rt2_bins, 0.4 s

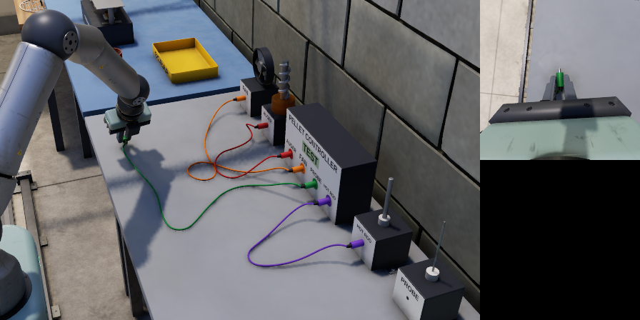R 411 494 33, -8 49 -87, 99 17 0, 13. Base. Camera 184 -965 925, 30 77 -56, 93 -36 1

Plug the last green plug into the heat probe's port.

0 146 78 173 128 128 92 255 128 128 128
